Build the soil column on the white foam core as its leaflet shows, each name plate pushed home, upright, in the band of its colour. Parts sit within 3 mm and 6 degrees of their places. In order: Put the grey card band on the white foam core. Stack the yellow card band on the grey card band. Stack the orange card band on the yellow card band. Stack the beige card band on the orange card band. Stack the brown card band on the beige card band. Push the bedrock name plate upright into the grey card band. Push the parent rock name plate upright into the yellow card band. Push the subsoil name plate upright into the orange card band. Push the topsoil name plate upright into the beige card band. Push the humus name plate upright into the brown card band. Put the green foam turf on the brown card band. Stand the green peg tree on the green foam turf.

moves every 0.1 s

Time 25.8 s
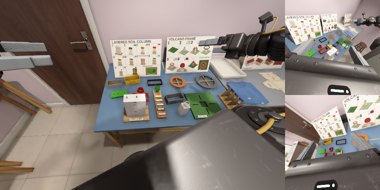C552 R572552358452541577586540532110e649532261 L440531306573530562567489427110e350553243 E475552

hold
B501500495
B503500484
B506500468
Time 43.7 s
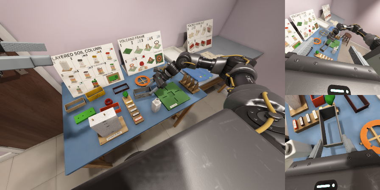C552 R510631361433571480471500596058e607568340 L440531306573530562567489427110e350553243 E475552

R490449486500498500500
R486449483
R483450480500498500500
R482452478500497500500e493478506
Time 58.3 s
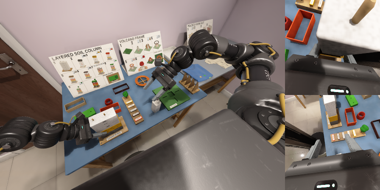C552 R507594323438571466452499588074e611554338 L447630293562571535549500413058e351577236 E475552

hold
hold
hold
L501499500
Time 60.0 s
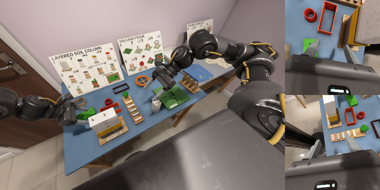C552 R507594323438571466452500588074e612554338 L424623307548584525546500411074e352561246 E475552

L521520537496501510500
L523517526497501507500
L516511513
L506504504500500502500
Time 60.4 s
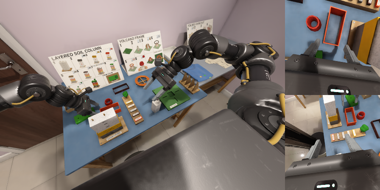C552 R506594323438571466452500588074e611554338 L432631321538591518545499411074e363562264 E475552

hold
hold
hold
L503509502
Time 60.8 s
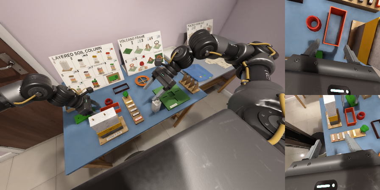C552 R507594323438571466452499588074e612554338 L432631321537591519545500411074e364561265 E475552

L504518502
L505525503
L505528503500501499500
L505525503
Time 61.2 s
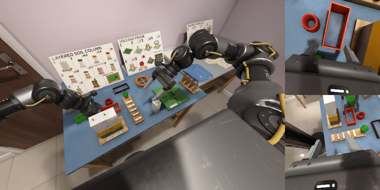C552 R507594323438571466452499588074e612554338 L434640323538591519544500410074e366568267 E475552

L503520501
L502511501
L500504500
hold
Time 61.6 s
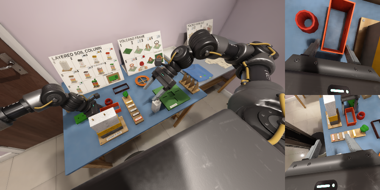C552 R507594323438571466452499588074e612554338 L435646323538590519544500410074e367571267 E475552

hold
hold
L500500500500500500497
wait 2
L500500500500500500497
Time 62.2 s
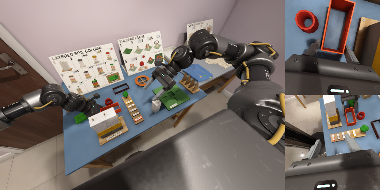C552 R507594323438571466452499588074e612554338 L435646323538590519544500410069e367571267 E475552

L500500500500500500497
L500500500500500500497
L500500500500500500497
L500500499500500500497
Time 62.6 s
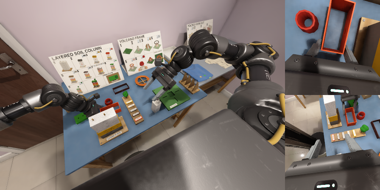C552 R507594323438571466452499588074e612554338 L435646323538590519544500410063e367571267 E475552

L500500499500500500497
L500500500500500500497
L500499500500500500497
L500499500500500500497
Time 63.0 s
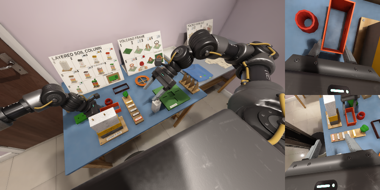C552 R507594323438571466452499588074e612554338 L435646323538590519544500410058e367571267 E475552

L500500500500500500497
L500500500500500500497
L500492500
L500477500
L500461498
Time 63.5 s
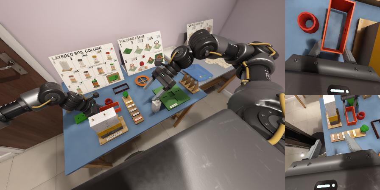C552 R507594323438571466452500588074e612554338 L435644323538590519544500410058e367569267 E475552

L502450495e495464502
L502443492e495462501
L503442490e495461499
L504443487499499500500e496462497
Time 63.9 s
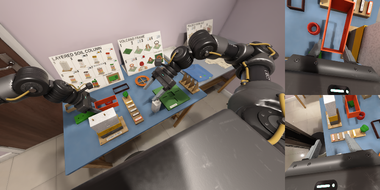C552 R507594323438571466452499587074e611554338 L436620320538590519544500410058e364554266 E475552

L504444484
L505446479500499500500e495460490
L507447474500499500500e495454486
L509456465e495461484
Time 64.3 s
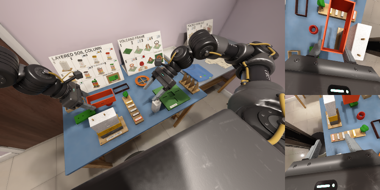C552 R507594323438571466452500587074e612554338 L438598312537591520546501411058e362537263 E475552

L511469455499498499500e493472481
L512486453
L510502458500499500500
L507508471500499500500
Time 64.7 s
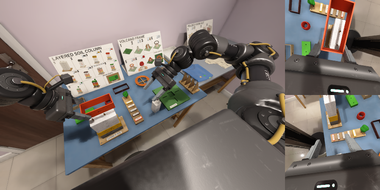C552 R507594323438571466452499587074e611554338 L442590297537590521548501412058e360530257 E475552

L504505486
hold
L501500500
hold
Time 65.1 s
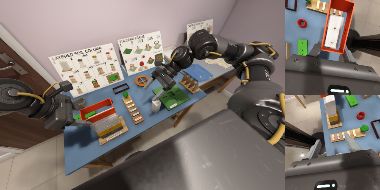C552 R507594323438571466452500588074e612554338 L443592291537590521549501413058e360530256 E475552

L500502500
L500510500
L500518500499501499500
L500520500
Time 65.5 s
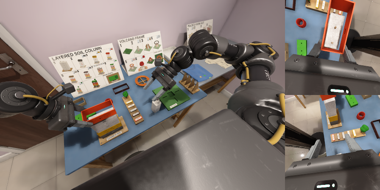C552 R507594323438571466452499588074e611554338 L443596291538590520548500412058e359533257 E475552

L500519500
L500523499
L500530499
L500538500
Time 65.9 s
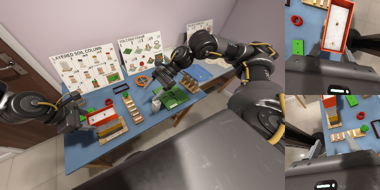C552 R507594323438571466452499588074e611554338 L443605291538590520548499412058e359542259 E475552

L500541500
L500535500e501528502
L500525499e502518501
L500513499
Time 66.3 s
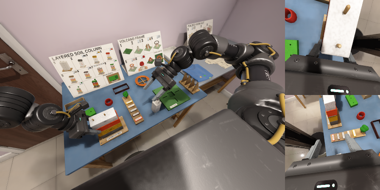C552 R507594323438571466452499588074e612554338 L443620291538590520548499412058e359554260 E475552

hold
L500501500
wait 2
L500501500500500500516
hold
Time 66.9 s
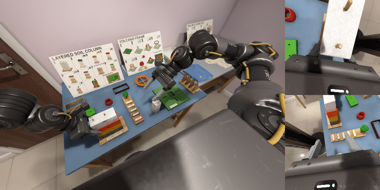C552 R507594323438571466452499588074e611554338 L443621291538590520548500412058e359555260 E475552

hold
hold
hold
hold
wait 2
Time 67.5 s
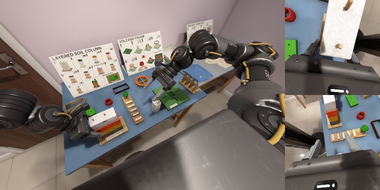C552 R507594323438571466452499588074e612554338 L443621291538590520548499412074e359555260 E475552

L488495494
L476490488
L468480489500499501500
L467475496499498502500
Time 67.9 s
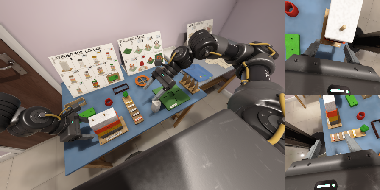C552 R507594323438571466452499587074e612554338 L435617288538590520548500412074e353551250 E475552

L465484514499497502500
L463499531
L460509539499498501500
L459512539499498502500e499502500
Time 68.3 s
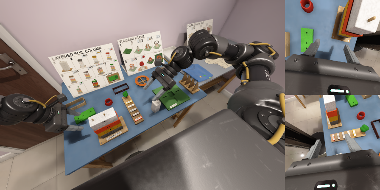C552 R507594323438571466452499588074e611554338 L420614297535591520551499414074e350550243 E475552

L459514538499498502500
L461515538500498502500
L461517538500497502500
L461519538499497502500
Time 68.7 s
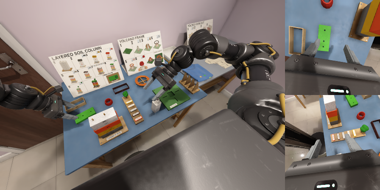C552 R507594323438571466452499588074e611554338 L404620313533592520554499416074e351551246 E475552

L461520538499497502500
L462521537500497502500
L463522537500497503500
L464522536
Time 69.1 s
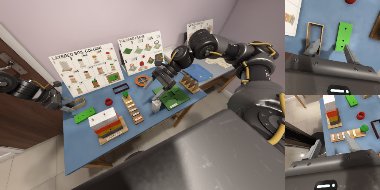C552 R507594323438571466452499588074e612554338 L388628328531593520557499418074e356554255 E475552

L468519532500498503500
L474515525500498502500
L485508514
L495502506500499501500
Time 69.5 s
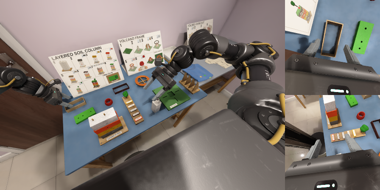C552 R507594323438571466452500588074e612554338 L377634338529594520558499419074e362555264 E475552

L500500501
hold
hold
hold
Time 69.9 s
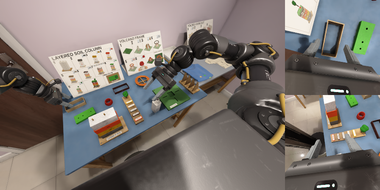C552 R507594323438571466452499588074e612554338 L377634338528594520559500419074e363555265 E475552

L502513502
L505526504
L506532504
L504527504
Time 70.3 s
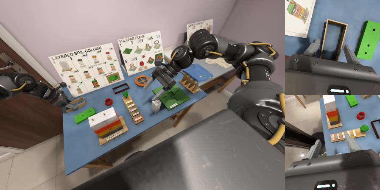C552 R507594323438571466452499588074e612554338 L379642340528594520559500419074e365560267 E475552

L502516502
L500505500
hold
hold
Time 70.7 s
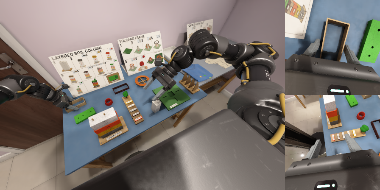C552 R507594323438571466452499588074e612554338 L379647340528594520559500419074e366562268 E475552

hold
L500500500500500501497
hold
hold
L500500500500500500497
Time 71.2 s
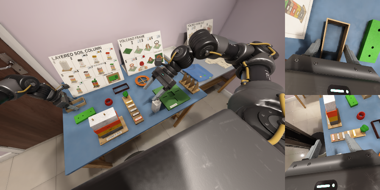C552 R507594323438571466452499588074e612554338 L379647340527594520559500419071e366562268 E475552

hold
L500500500500500500497
hold
L500500500500500500497
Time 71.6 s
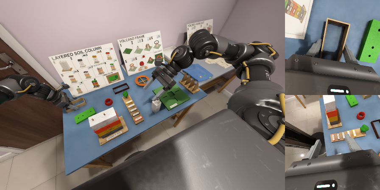C552 R507594323438571466452499588074e612554338 L379647340527594520559500419065e366562268 E475552

hold
L500500500500500500497
hold
L500500499500500500497
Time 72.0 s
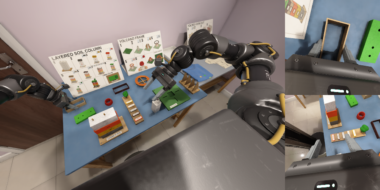C552 R507594323438571466452499588074e612554338 L379647340527594520559500419059e366562268 E475552

hold
L500500500500500500497
hold
hold
L500492500
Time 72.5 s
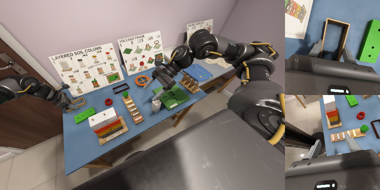C552 R507594323438571466452499588074e612554338 L379647340527594520559500419058e366562268 E475552

L501478499
L506464496500501500500
L516456491
L527456485500501499500
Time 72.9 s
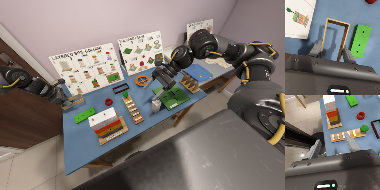C552 R507594323438571466452500587074e612554338 L383632338527594520558501419058e363555265 E475552

L535461479500502499500
L539466476
L541468476499502499500e493479490
L542469475499503499500e496475493
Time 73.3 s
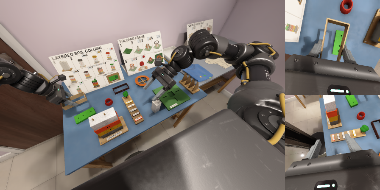C552 R507594323438571466452500587074e612554338 L399618329528594520556501417058e358548259 E475552

L542469475e499476496
L543469475499502500500e501474498
L542469475499502499500e504472500
L543469475499503499500e506475503
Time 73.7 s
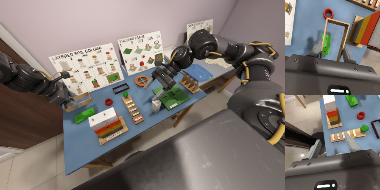C552 R507594323438571466452500587074e612554338 L416605318528594519554500416058e359538257 E475552

L544470474e507478505
L544473474500502500500e511479509
L546474474500502499500
L547479473499503499500
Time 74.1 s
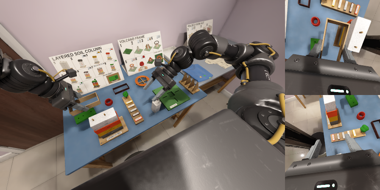C552 R507594323438571466452500587074e612554338 L434594308529594518552501414058e362529260 E475552

L549484471499503499500
L545492473
L538501478499502500500
L526506485
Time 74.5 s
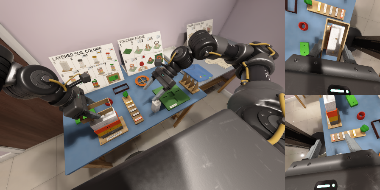C552 R507594323438571466452499587074e611554338 L450592298529594517549500413058e371524269 E475552

L512504493
hold
L500500499500500499500
hold
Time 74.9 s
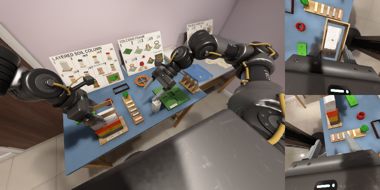C552 R507594323438571466452499587074e612554338 L453593296530594516549499413058e373524271 E475552

L500501500
L500510500
L500519500500501501500e501509505
L500521499e502511506
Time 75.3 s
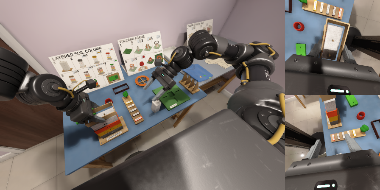C552 R507594323438571466452499588074e612554338 L453598296530594516548500412058e373526272 E475552

L500518500
L500521500
L500527500
L500527500
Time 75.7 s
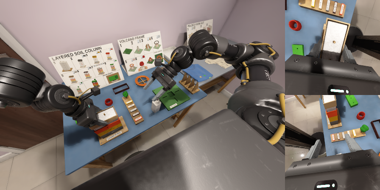C552 R507594323438571466452499588074e611554338 L453606297530594516548500412058e373533274 E475552

L500522499
L500512499
L500504499
hold
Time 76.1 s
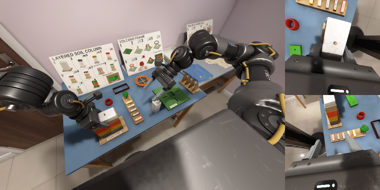C552 R507594323438571466452499588074e611554338 L453612296530594516548500412058e373538275 E475552

L500501500
hold
L500501500500500500516
hold
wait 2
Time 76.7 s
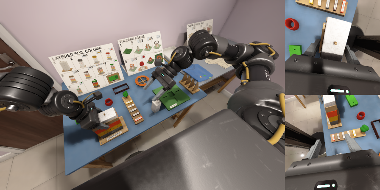C552 R507594323438571466452499588074e612554338 L453612296530594516548500412074e373539275 E475552

hold
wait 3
R493505509497498497500 L498488499
R485511518495497495500 L496475498
R477516529494497494500 L493462497
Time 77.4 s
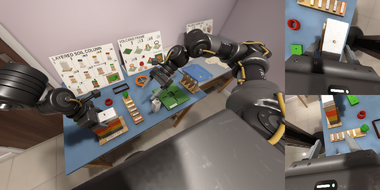C552 R505595325440571463450503587074e606555342 L452609296530594516548500412074e372535274 E475552

R472518536493498492500 L489457495
R471518539495499492500 L477467489
R471517542497500492500e448493521 L464481483e470488458
R472515543499501492500 L455493479
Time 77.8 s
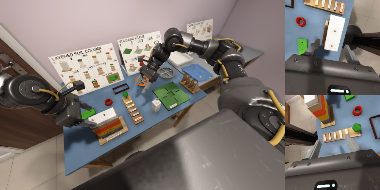C552 R494603339449573455449516584074e586555351 L445594293529594517548500412074e364525262 E475552

R471514544501502492500 L452498478
R471515544503503493500e449482511 L453500478
R471517546505504493500e447480508 L455500479
R471519545508504493500 L462500482
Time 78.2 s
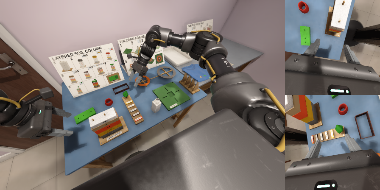C552 R481610360456579458454520586074e564548356 L424593283530594517548500412074e351529239 E475552

R470521542509503493500 L470501486
R469525539511501494500 L483501492
R468530535513500494500 L494500497
R468536527514497495500
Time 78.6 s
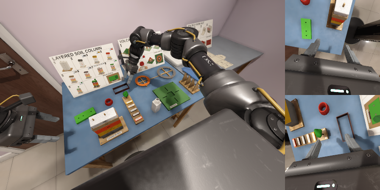C552 R470618374462587468456514589074e540547355 L416594279530594517548500412074e348531229 E475552

R469539518513495495500
R474537509512494496500
R479530502510495497500
R489517500506497499500
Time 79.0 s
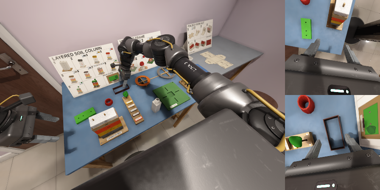C552 R458634380470594481450502587074e521553349 L416594279530594516548500412074e348531229 E475552

hold
R501501501
R501500501500500500500
R500500500
